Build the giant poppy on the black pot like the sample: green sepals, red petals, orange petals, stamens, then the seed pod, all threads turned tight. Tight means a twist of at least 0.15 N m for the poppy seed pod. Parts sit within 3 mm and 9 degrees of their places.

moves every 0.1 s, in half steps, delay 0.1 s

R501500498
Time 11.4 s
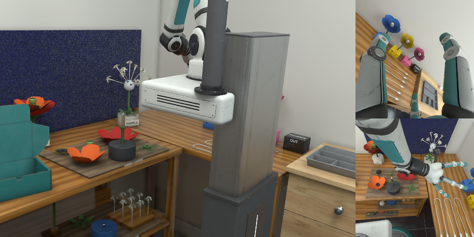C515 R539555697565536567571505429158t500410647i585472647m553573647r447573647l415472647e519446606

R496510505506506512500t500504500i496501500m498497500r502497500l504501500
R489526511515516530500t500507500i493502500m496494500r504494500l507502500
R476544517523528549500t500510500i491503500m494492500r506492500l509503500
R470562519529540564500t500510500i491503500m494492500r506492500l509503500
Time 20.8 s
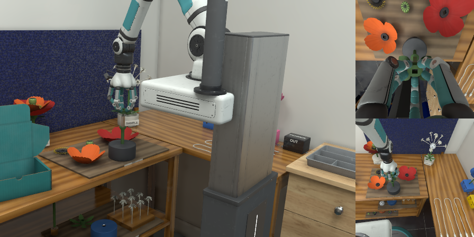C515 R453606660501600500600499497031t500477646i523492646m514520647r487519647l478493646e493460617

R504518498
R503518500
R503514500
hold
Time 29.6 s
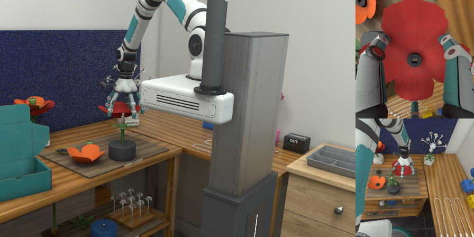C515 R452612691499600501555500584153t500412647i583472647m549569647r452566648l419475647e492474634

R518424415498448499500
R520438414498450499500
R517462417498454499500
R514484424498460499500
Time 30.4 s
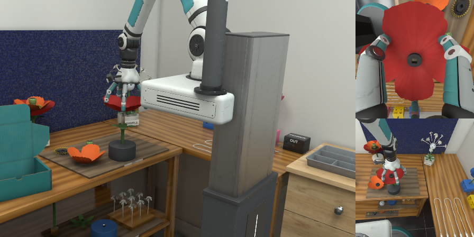C515 R457601664500600500504500600152t500412647i582473647m550569647r453565648l419473647e497457617

R504498498500500500500
Rm497492502r501500500l510501503
hold
R502500501
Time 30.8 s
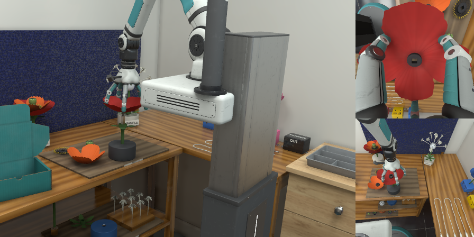C515 R457601664500600500504500600152t500412647i582473647m550568647r454565648l420473647e497457617

R500510503503496500500t500505502m498494502r502497501l509502502
R502520504503492500500
R503522502
R502518501i490501503r499500500l508500502
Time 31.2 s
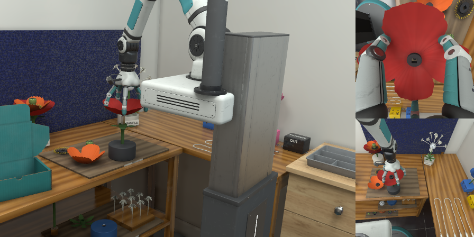C515 R457605665501600501500499600150t500411647i582473647m549567648r455563649l423476648e495459619

R503516500t500505501m500494501r500501500l503497501
R503516500
R504512498
Rm500496501l505496501
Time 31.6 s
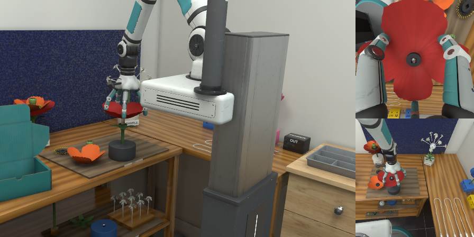C515 R457608665500600501501499600151t500410646i582472647m549566648r454564649l421476648e494461620

hold
hold
R504518498t500503501i495501501m500498500l503498500
R504536498t500499500i500499500m500499500r500499500l499500500
R503534500m501500500r499500500
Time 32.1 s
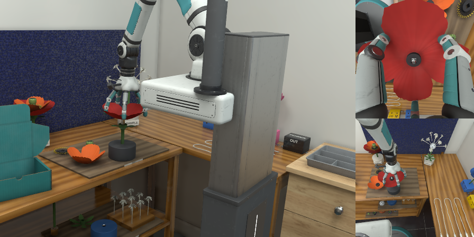C515 R457611665500600501501499600152t500410646i583472647m549567648r454565649l422476648e492464622

R504522498i500500501m501501500r499501500
R504510498t500499500i500501500r499502500l499499500
Ri500501500m501501500l499498500
Rt500496499i504499499m503504500r497504500l495497500
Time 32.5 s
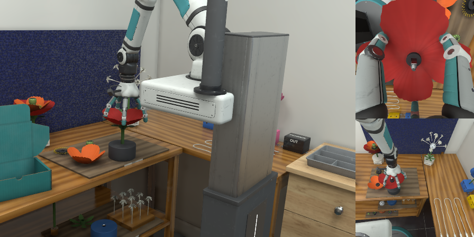C515 R457615665500600501501499600157t500407645i585471646m550569647r452567648l419476648e491465624

Rt500494497i509499496m507509497r492510496l489494496
Rt500490494i512498493m509512493r489514492l486492492
R501496498t500494495i507499495r492510493l489494492
R501474498t500499498i502500498m502504496r496505496l495498496
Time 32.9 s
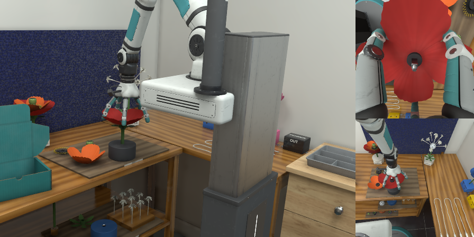C515 R457615665501600501500499600158t500399641i594469642m558579643r444578644l407470643e491465624

R500448497t500512506i497501502m496495503r503496502l503502502
R487430487503498500500t500517507i494502504m493491506r506492505l509503506
R468424472503496500500i491503506m493490505r507490505l511504506
R440436450500494500500t500506502i490503505m493490503r506491503l512504504
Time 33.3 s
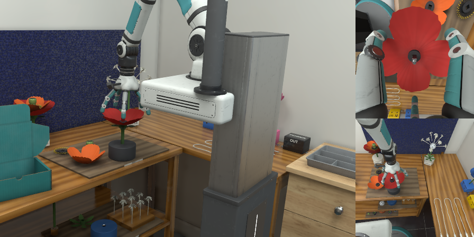C515 R455603663501600502499498600158t500412646i591470643m554575645r446575645l410471644e495457615

R416456432500494500500t500501500i489504503m494491501r505492501l511504502
R403480426500496500500i489504501m497496500l510503500
R399500425500496500500t500502500i491503500m498497500r503496500l504501500
R402526430500494500500t500505500i497501500m498498500r503497500l503501500
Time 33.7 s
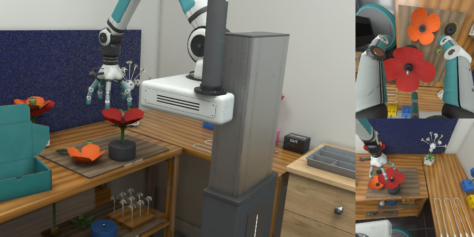C515 R432596646501600503495497600148t500415647i576475647m548565647r452565647l424475647e487457606

R407548437500494500500t500504500i498500500r502498500
R423574449502490501500t500504500
R442598467504482501500t500500501i499500500r501499500
R473612492506470499500t500504501i494502501m496494501r504494501l507502501
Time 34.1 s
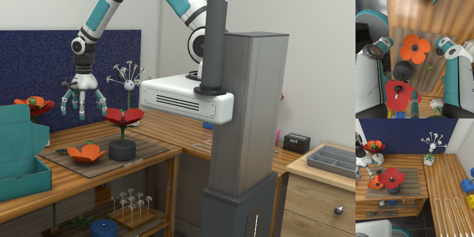C515 R416609635502600505488496599142t500420647i575476647m546564647r454563647l425476647e471470604

R504616511507460498500t500502500i500500499m500499500r500500499l501500500
R524592521507458498500t500503500i497501501m498497501r502497501l503501501
R530560526507462498500t500500499i502499499m502502499r498503499l497499499
R522528517506478499500r498502500
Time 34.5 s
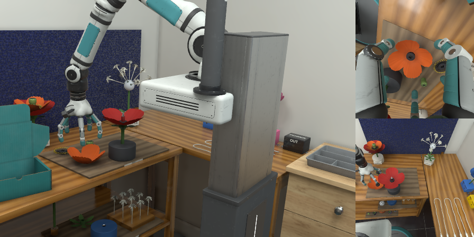C515 R416631638503599510460492591135t500423647i572476647m544561648r456561647l428477648e463483609

R511508506
Rr499501500
Ri501500500
hold
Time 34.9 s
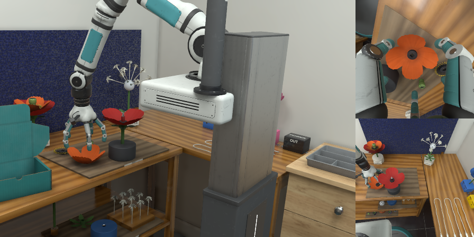C515 R418634639502599512455490589139t500422647i574476647m546563646r454563647l426476646e462483609

hold
hold
R505498504
hold
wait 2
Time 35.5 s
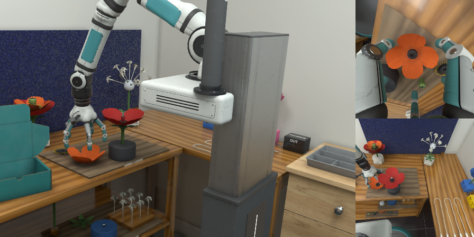C515 R418634640502599512455490589139t500422647i574476647m546563646r454563647l426476646e463483610

R511524509500498500500
R518550516
R515556517499498502500
R508550509
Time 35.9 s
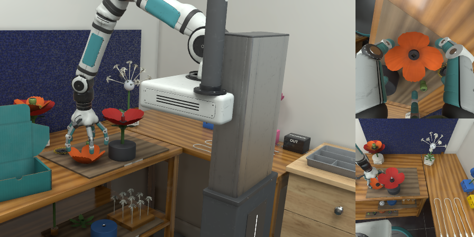C515 R420641642502599512454490588139t500422647i574476647m546563646r454563647l426476646e461490613

R505546504
R503540500
R503522500
R503506500
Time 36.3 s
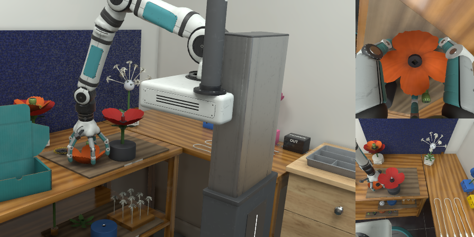C515 R421651643502599512453491588139t500422647i574476647m546563646r454563647l426476646e458497615

hold
Rt500502500i498501500m498498500r501499500l502501500
Rt500505500i495502500m496496500r503496500l505502500
Rt500508500i492503500m495493500r505493500l508503500
Rt500510500i490503500m494492500r506492500l510503500
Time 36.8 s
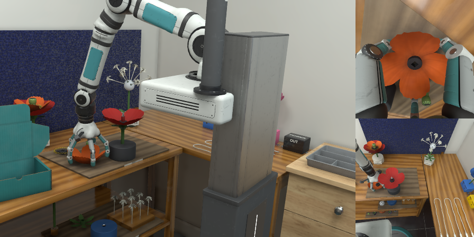C515 R421651643502599512454490588133t500426647i571477647m543560646r456560647l429477646e458497615

Rt500508500i490503500m494491500r507491500l511503500
Rt500506500i495502500m497495500r506492500l505502500
Rt500493500i500500501m500499500r503496500l501500500
Rt500497500i495501500m497496500l504501500
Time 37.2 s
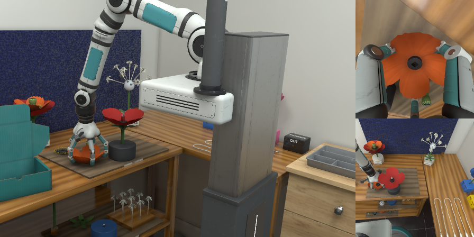C515 R421651643502599512454490588115t500433647i564480646m539553646r462552646l438480646e458497615

Rt500499500i493501500r501499500l505501500
Rt500505500i491503500m495494500r503495500l508503500
hold
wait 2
R501478498i493501500
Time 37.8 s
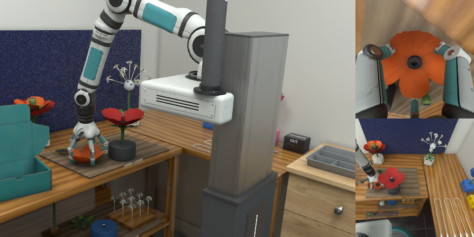C515 R421651643502599512454490588111t500431646i562481647m536550646r464549646l441481646e458497615

R495456496m498496500
R479430488500496500500
R462408480500494500500
R457392477500494500500
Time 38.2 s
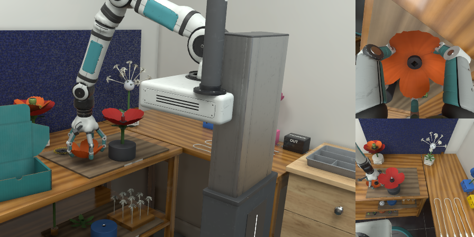C515 R417640641501599512452490587111t500431646i561481647m536549646r464549646l442481646e461486610

R462384480500492500500
R479376491500490500500
R505376504498490499500
R537386521498490499500
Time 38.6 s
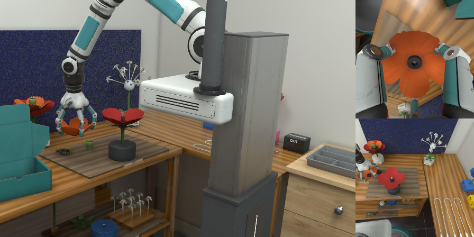C515 R410614637500599512446490584111t500431646i561481647m536549646r464549646l442481646e470470603

R564404538500488500500l503501500
R587430551500488500500
R601454559500490500500
R607476564501490498500
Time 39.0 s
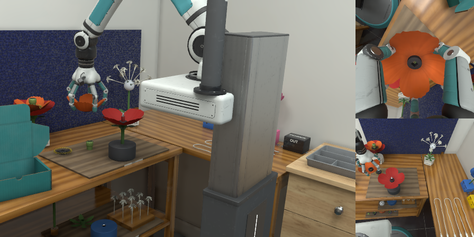C515 R425595646499599512439490579111t500431646i560481647m536549646r464549646l443481646e487456604

R607494564501492498500
R598510557500492500500
R581520546500492500500
R556528532
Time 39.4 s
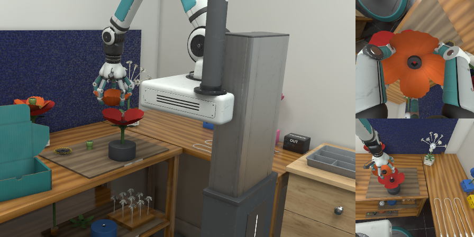C515 R447595660498599512434490574111t500431646i560481647m536549646r464549646l443481646e496454609

R534530519501498498500
R517520508
hold
Ri495500500m499497500r502498500
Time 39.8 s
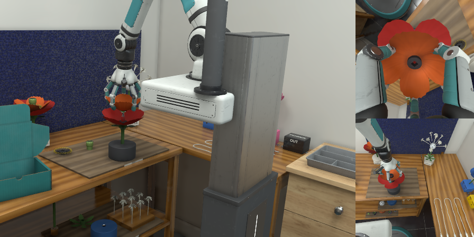C515 R454600664498599512432490573111t500431646i559481647m536549646r464549646l443481646e496455613

hold
hold
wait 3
R501498498
hold
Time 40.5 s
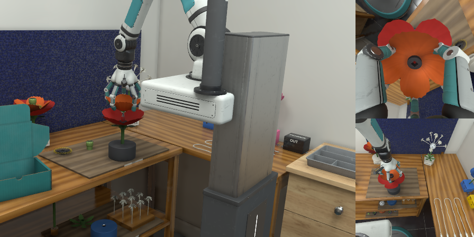C515 R454600663498599512433490573110t500431646i559480647m536549646r465549646l443481646e496455612

Ri496501500m499497501l502499501
hold
R502506501501500498500
R502516501502498497500
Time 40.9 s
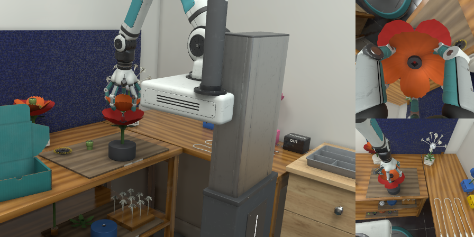C515 R453601663499599513432490573111t500431646i559481647m536549647r465548646l443481647e496456613

R500522500
R500522500501500498500
R503518500
R503516500
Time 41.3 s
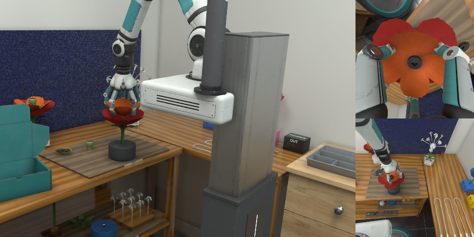C515 R453606663500599513432490572111t500431646i559481647m536549647r465548646l443481647e493459615

R503512500
R503506500
hold
hold
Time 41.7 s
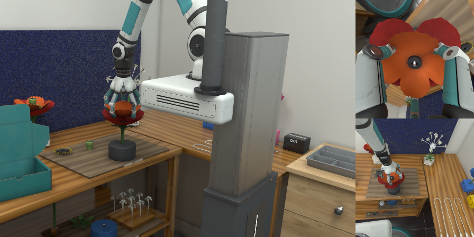C515 R453608663500599514432490573111t500431646i559481647m536549647r465548646l443481647e492460616

hold
R503508500t500502500i498500500m499498500r500499500l501500500
R503520500t500499500i500499500m500499500r500500501l500500501
R502518501i501500500m500501500r500501500l499500500
R501510498t500499500i501500500m501501500r500501500
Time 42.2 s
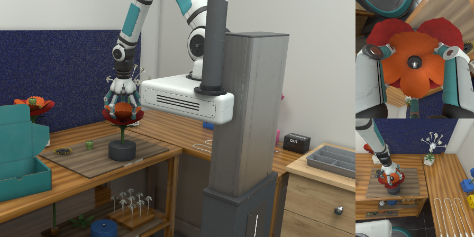C515 R453611664500599513432490572112t500430646i560480647m536549647r465549647l442480647e490461617

R502502497i501500500m501501500r499501500l499500500
R503496500t500499500i501499500m501501500r499501500l498499500
Rt500495500i504498500m503504500r497504500l495498500
Rt500495500i504498500m503503500r498503500
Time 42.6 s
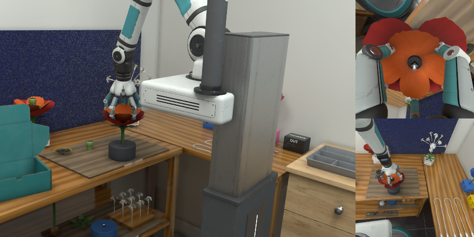C515 R453611664500599514432490572115t500428646i562480647m537551647r464550647l441480647e490462618

Rm502502500l498499500
Ri501500500
Rm501502500
Rm502503500r499501500l499500500
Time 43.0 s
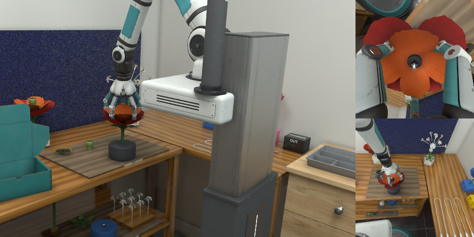C515 R453611664500599513432490573121t500425647i565479647m539553647r462553647l438479647e490462618

R503498500t500497500i504499500m505508500r495506500l494498500
R503496500t500494499i507498500m508512499r493509500l491498499
R501492498t500490499i508497500m510514499r494509500l490497500
R502486497t500490498m510513498l493498499
R502468497t500490499m509512498l495499500
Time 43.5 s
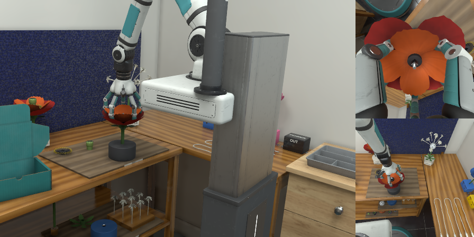C515 R453609664500599513432490573137t500421647i572476647m543561647r455562647l428476647e491460617

R497448498t500506501i499501500m502502499r500499500l500500499
R468436492500498500500t500517502i495502500m494492501r503495500l505502500
R434436486497494500500t500518501i492503500m492489501r505493500l509503500
R402458486494490498500i490503500m493489501r506491500l510503500
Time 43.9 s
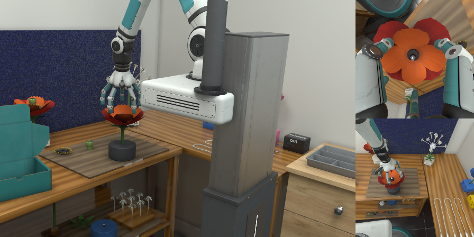C515 R448598662500599513431490572133t500428647i570477647m545563646r457560647l429477647e493456610

R383486487494488498500i490503500m493490500r506491500l511504500
R379516491493488499500i489503500m493491500r507491500l511504500
R384536495494488501500t500503500i489504500m494491500r507491500l511504500
R392554499494488501500t500506500i489504500m494491500r507491500l511503500
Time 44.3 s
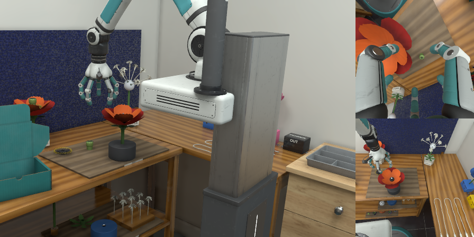C515 R422597660501600508425495566110t500435647i558481647m537551647r464549647l442481647e479466612

R400570500493486502500t500508500i496502500m494492500r503496500l505501500
R416588503493486502500t500508500i496501500m497496500r503496500l504501500
R432602505493486502500t500508500m497497500
R444610507493488502500t500504500
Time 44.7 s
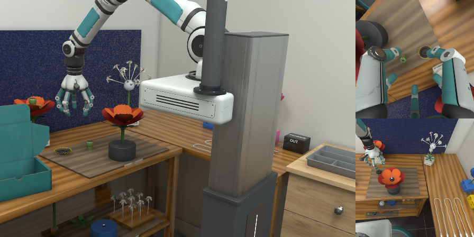C515 R401615659501600503418499558092t500444647i550484647m531543647r469543647l450483647e464488617

R455608508496490502500i498501500r501498500l502501500
R470590509499494502500t500504499i494502499m496495499r503495499l506502499
R482564506499496502500t500502500i499500500m500499500r500500499l501500500
R493532505r499501500l499500500
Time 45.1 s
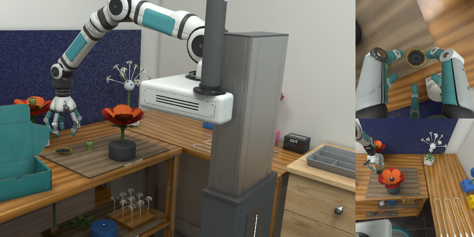C515 R391636661501600500415501552083t500449647i546485647m528540646r471539646l454485646e457509620

hold
Rm501501500
Ri501500500
hold
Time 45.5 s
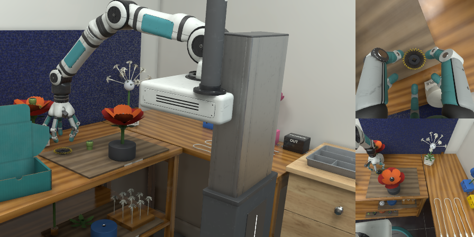C515 R390639661501600500414501552086t500449647i548484647m530541647r470541647l452484646e457510621

hold
R503520500
R504542501
R506552499
R504550501500500503500
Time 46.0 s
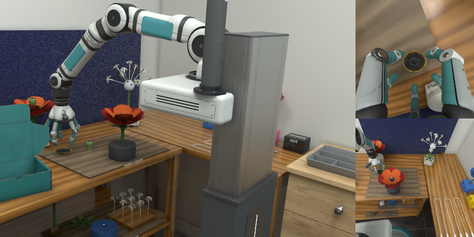C515 R390645661501600500414501552086t500449647i548484647m530541647r470541647l452484646e456517621

R503544500
R503532500
R502516501
hold
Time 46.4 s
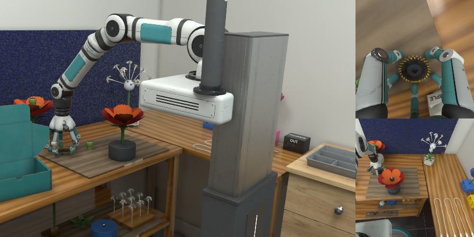C515 R391654661500600500414500552086t500449647i548484647m530541647r470541647l452484646e456523622

hold
Rt500502500i498501500m499499500r501499500l501500500
Rt500506500i495502500m497496500r503496500l505501500
R503498500t500509500i492503500m495493500r505493500l508503500
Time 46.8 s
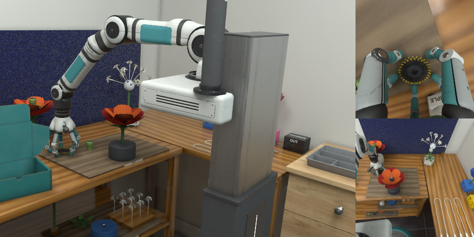C515 R391655661500600500414500552082t500451647i546485647m529540647r471540647l453485646e456523622

Rt500506500i495502500m494492500r506492500l510503500
Rt500506500i494502500m497496500r503496500l505502500
Rt500502499i499500499m499499499r501499499l501500500
Rt500505498i494502498m496495498r503496498l504502498
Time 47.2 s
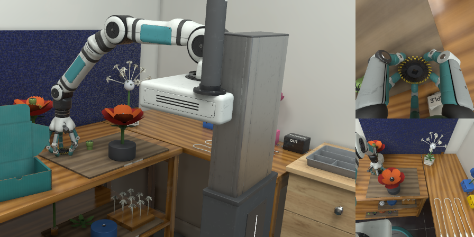C515 R391655661500600500414500552072t500456647i542487647m526536647r474536647l459487647e456523622

Rr504495498
Rl504501499
Ri495501499
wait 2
R504478501
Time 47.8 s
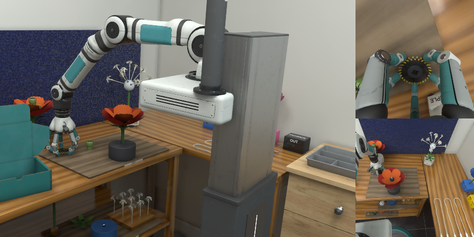C515 R391655661500600500414500552071t500457647i541487646m526535646r474535646l460487646e456523622

R508454499500498500500
R520426498500490500500
R534404496500484500500
R544388496500478500500
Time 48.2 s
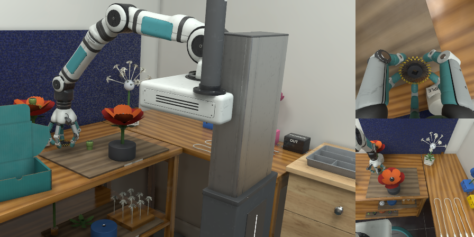C515 R394640661499600500411499546071t500457646i541487646m525535646r474535646l460487646e458507621

R549382496498474499500
R552382498498468499500
R554384499500462497500
R566390501500458497500
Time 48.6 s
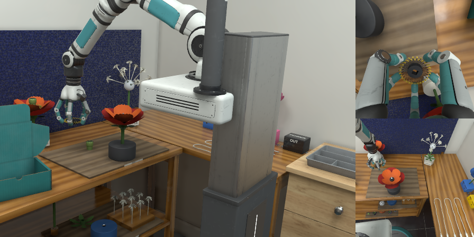C515 R405614660499600500403499523071t500457646i541487646m525535646r474535646l460487646e468482618

R580400502498454499500
R597418503500452500500
R612438504500452500500
R621466501500454497500
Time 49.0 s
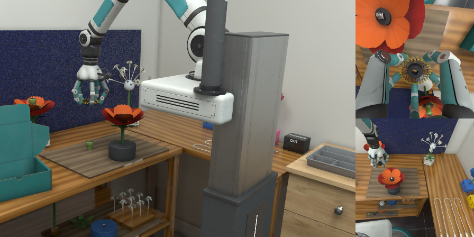C515 R426596660499600500401499487071t500457646i541487646m525535646r474535646l460487646e484463614

R622490500500456497500
R610514500498462499500
R587530500498472499500
R560538499501480498500
